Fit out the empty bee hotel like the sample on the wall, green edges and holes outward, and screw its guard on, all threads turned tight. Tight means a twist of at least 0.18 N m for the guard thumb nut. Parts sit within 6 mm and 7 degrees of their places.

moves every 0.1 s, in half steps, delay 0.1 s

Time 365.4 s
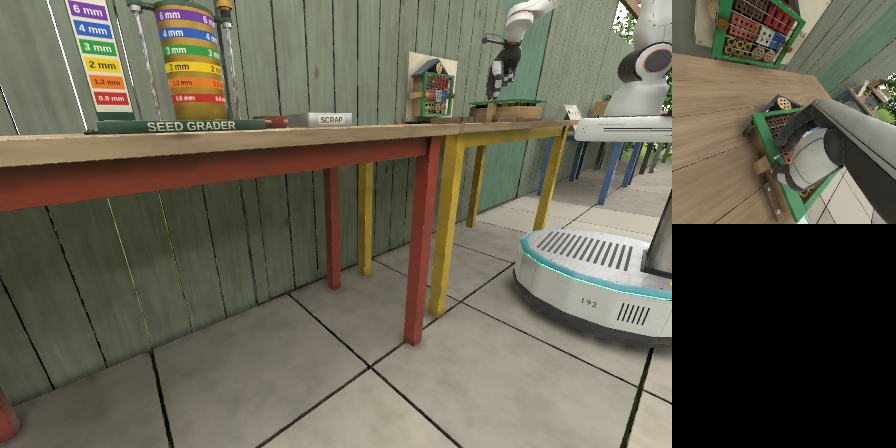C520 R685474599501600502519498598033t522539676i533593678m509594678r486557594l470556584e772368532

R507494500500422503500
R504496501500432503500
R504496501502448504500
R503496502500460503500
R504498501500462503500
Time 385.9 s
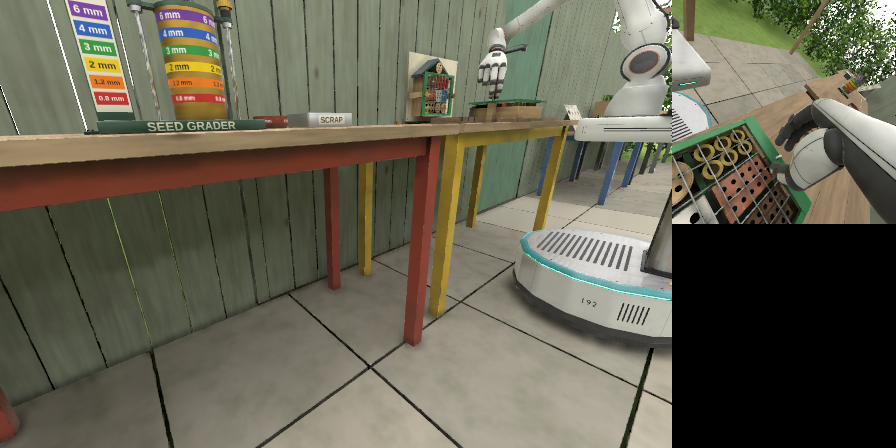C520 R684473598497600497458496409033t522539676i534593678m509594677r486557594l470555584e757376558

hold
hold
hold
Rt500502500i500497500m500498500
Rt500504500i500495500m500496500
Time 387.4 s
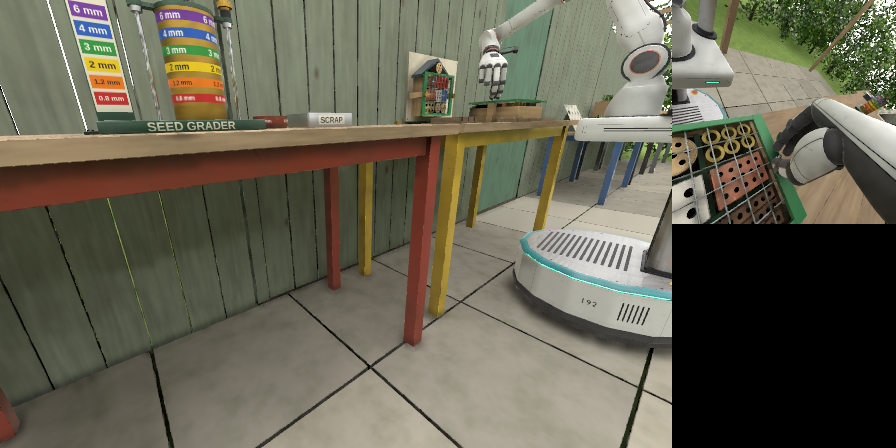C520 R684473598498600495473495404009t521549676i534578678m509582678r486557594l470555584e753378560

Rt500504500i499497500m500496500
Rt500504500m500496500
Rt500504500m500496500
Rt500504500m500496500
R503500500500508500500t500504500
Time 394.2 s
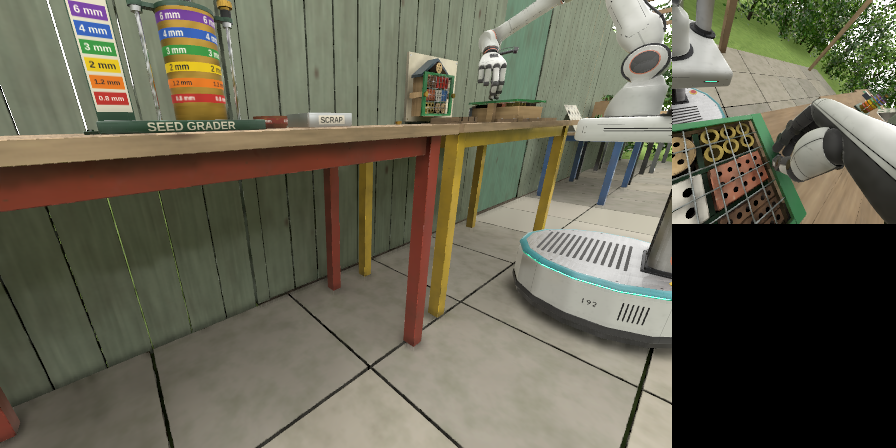C520 R684473598498600495472495404004t522553677i534576679m509580678r486557594l470556584e753378561

Rt500505500m500495500
R503498500500506500500t500502499i500497499m500499499
R502498497500538500500t500507497i499495498m500498498r500501498l500500498
R503498495501574498500t501514494i498492497m499496497r500500496l500500496
R505496496502590501500t501518493i498492497m499494497r500500496l501500496
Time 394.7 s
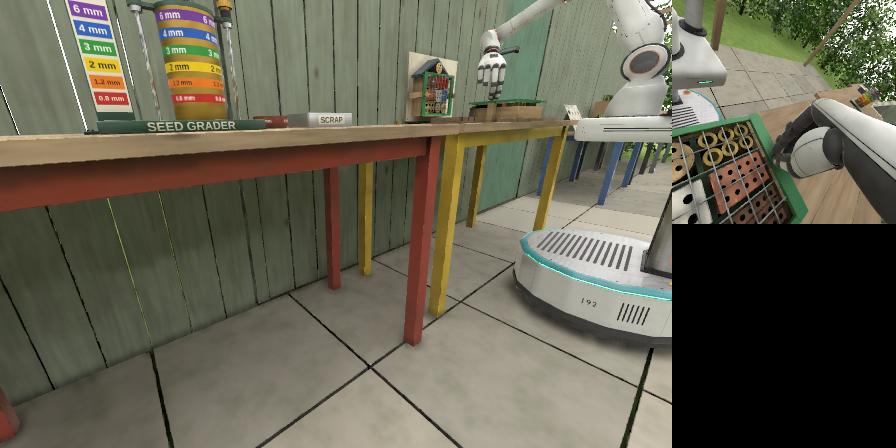C520 R684474598499600496461495408000t522557677i534572678m509575677r486557593l470556584e755377559

R503496495502586501500t502517494r500500496l501501496
R501496496500554503500i498493497r500500496l501501496
Rt502509497i499496499m500499500r499500496
Rt501505499i499498500m500501501r499501496l500501497
R501500498502500501500t501500500i500501500m501503502r500501496l500501497
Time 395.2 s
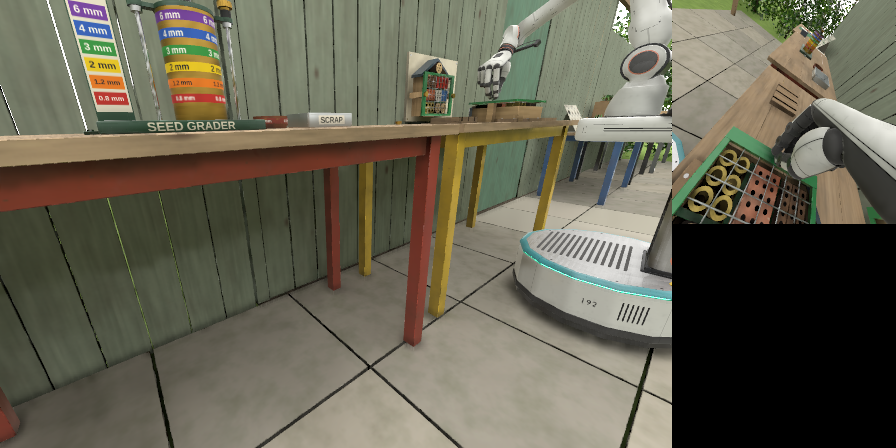C520 R684473598498600497417496444000t521559676i534571677m508572676r486557586l470557578e767371547

Rt500503498i500499499m501502500r500502498l500501498
Rt500501499i500500499m500502500l500501500
Rt500502499i500499500r499501501l500500502
R501498498t501505499i499497499m500499500r500500502
R501492498r500500501
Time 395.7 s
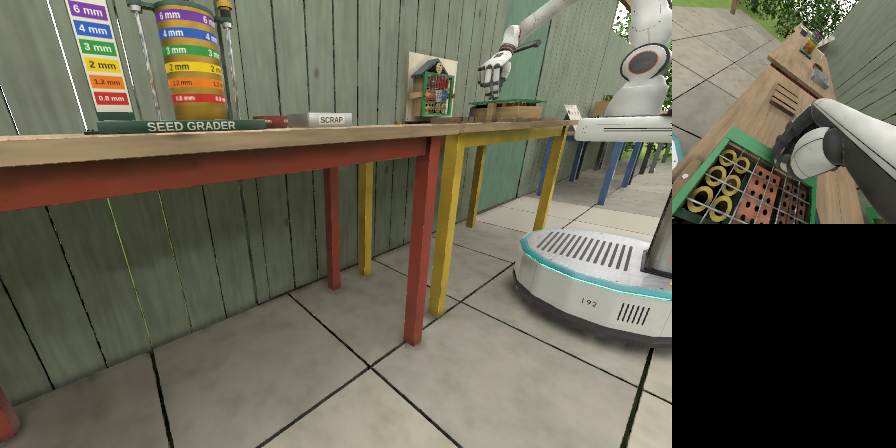C520 R684473598497600497417496444000t521557676i534572678m509575676r486559584l469558576e767370547

R501486498r500501499l501500499
R500482500t501502500i500499500m500501501
R500482500i499500500r500500499l501500500
Rr500500501
Rl500499502
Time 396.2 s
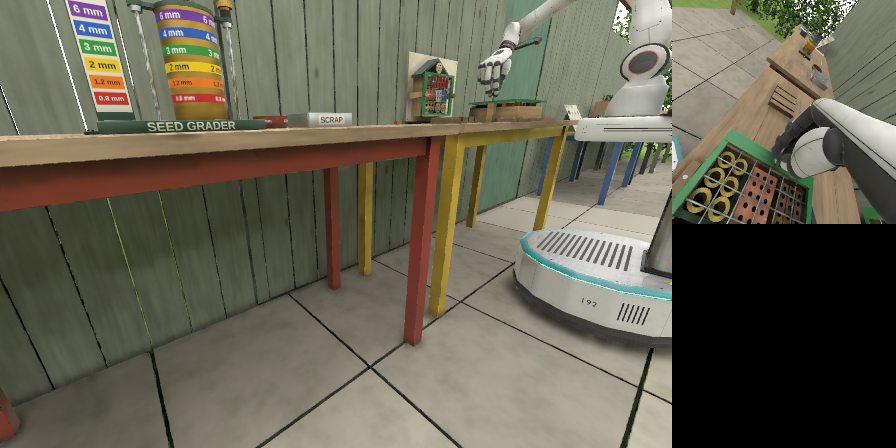C520 R684470598497600497417496444000t521558676i534572678m509575677r486559584l470558576e768370546

R503498500r500500502
Rt501501500
Ri500499500r500499502l501500501
Rl501500501
Rt501499500i500501500m500502500l501500502
Rt501492501i501509501m500508501r500500503l500500502
Rt500484501i501517501m500515501l501498504
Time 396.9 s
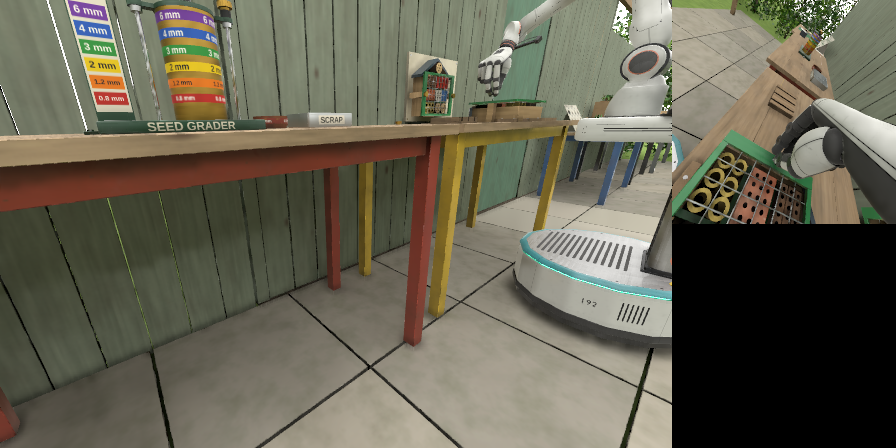C520 R684470598497600497417496444000t521558676i533573678m509576677r486558587l470557579e768370546

Rt500483500i500518500m500516500r500500503l501498504
Ri500513499r499500503
Rr499500503l500500502
hold
Rr500499502
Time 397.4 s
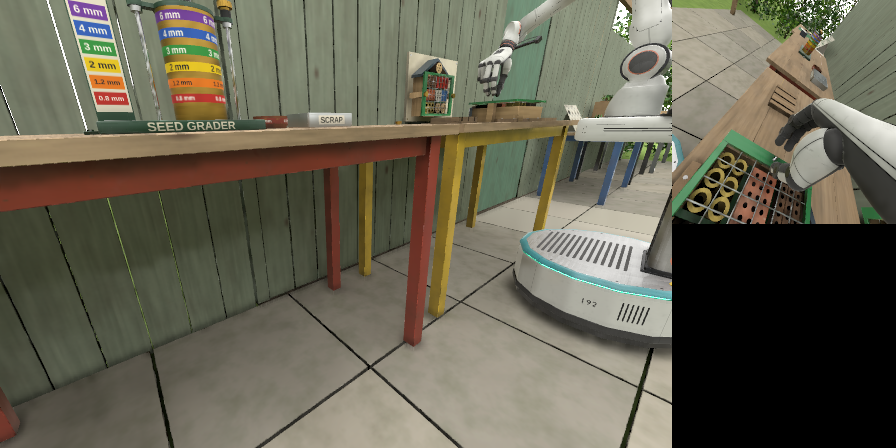C520 R684470598497600497417496444033t521540676i534593678m509594678r486558593l470555584e768370546

hold
hold
R501512506
R499524512499500502500
R500520510
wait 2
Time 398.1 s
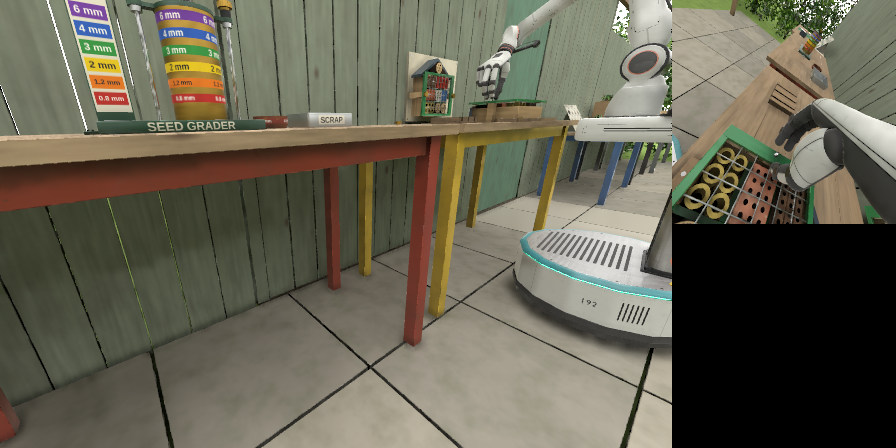C520 R684474600497600496417495444033t521539676i534594678m509594678r486557594l470555584e766371548

hold
R502498501502462501500
R502496501502422501500
R499500504500406500500
R499502502500412497500
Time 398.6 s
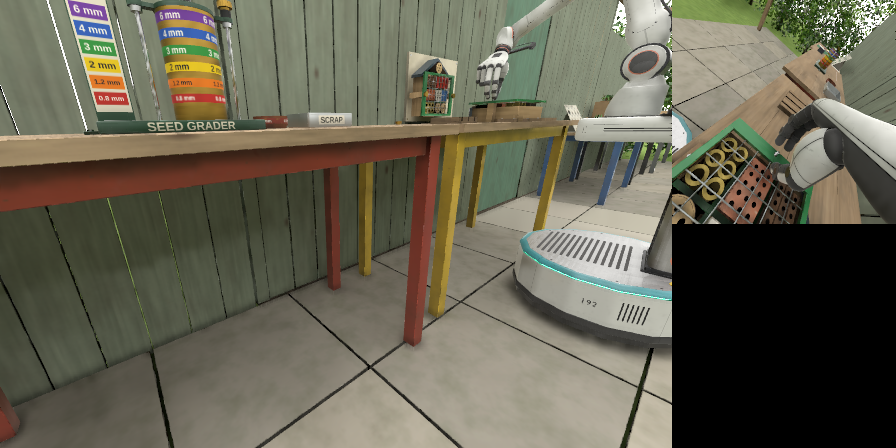C520 R684473600496600497436495424033t521539676i534594678m509594678r486557594l470555584e762373554

R500502500500446497500
hold
R503498500
R503498500498500499500
hold
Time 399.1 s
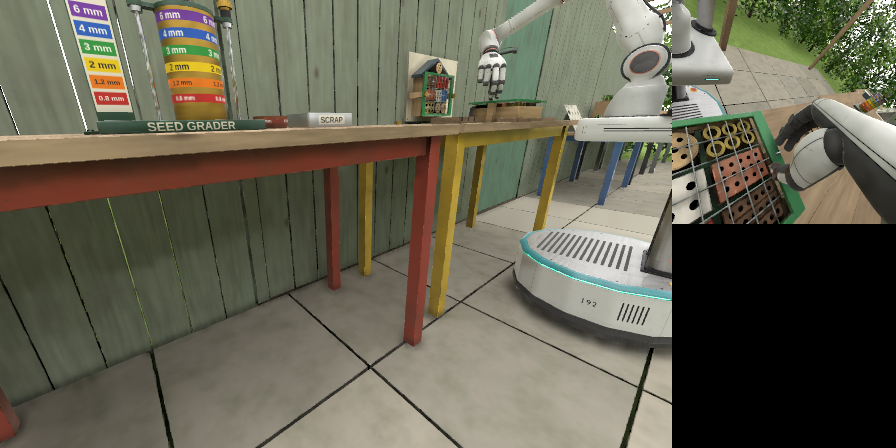C520 R684473600498600496472496404033t521539676i534594678m509594678r486557594l470555584e753378561

hold
Rt500502500i500497500m500498500
R501498498t500505500i500495500m500495500
hold
Rt500504500i500495500m500495500
Rt500503500i500495500m500495500
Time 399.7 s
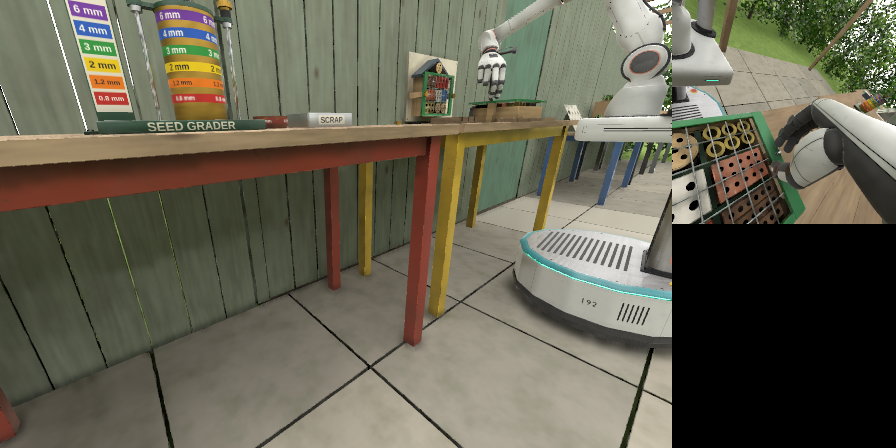C520 R684473600498600496472495404025t521543676i534589678m509590678r486557594l470555584e753378562

Rt500503500i500495500m500495500
Rt500504500i500495500m500495500
Rt500504500i500495500m500495500
Rt500504500i500495500m500495500
Rt500504500i500494500m500495500
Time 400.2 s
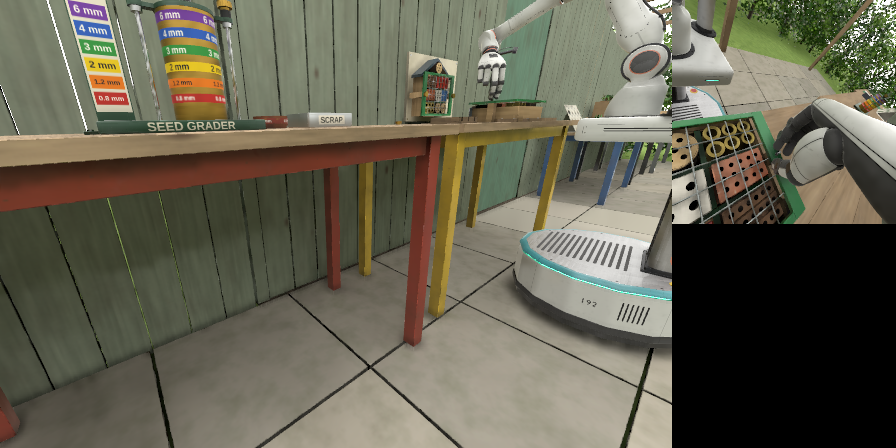C520 R684473600498600496472495404012t522548676i534582678m509582678r486557594l470555584e753378562

Rt500504500i500494500m500495500
Rt500504500i499494500m500495500
Rt499504500m500496500
Rt499504500m500497500
R501500498500506500500t500504500
